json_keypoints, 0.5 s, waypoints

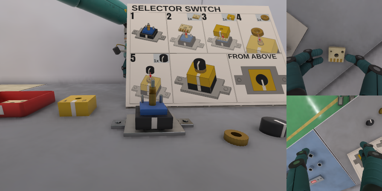R 489 -235 176, 0 0 -100, 0 100 0, 126, tips 0 -75 146, 12 74 147, -12 74 147. L 664 344 28, 0 -1 -100, 40 91 -1, 52, tips 0 35 133, 12 -34 134, -12 -34 134. Base. Camera 172 42 105, 86 44 -24, 45 -89 0
{"right": {"points": [488.5, -234.7, 296.4, 488.6, -307.8, 176.4, 488.7, -161.7, 176.4], "thumb": [0.0, -74.9, 145.6], "index": [11.5, 73.6, 146.7], "middle": [-11.5, 73.6, 146.7]}, "left": {"points": [664.4, 345.2, 148.1, 678.9, 376.8, 27.7, 649.8, 310.7, 28.5], "thumb": [0.0, 35.1, 133.3], "index": [11.5, -34.5, 133.8], "middle": [-11.5, -34.2, 134.3]}, "base": [0.0, 0.0, 0.000]}

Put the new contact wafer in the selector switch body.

{"right": {"points": [488.7, -234.5, 296.1, 488.8, -307.5, 176.1, 488.8, -161.4, 176.1]}, "left": {"points": [675.5, 346.7, 126.4, 690.3, 378.0, 6.0, 660.6, 312.4, 6.8], "thumb": [0.0, 34.7, 133.7], "index": [11.5, -34.7, 134.2], "middle": [-11.5, -34.1, 134.4]}, "base": [0.1, -0.1, 0.000]}
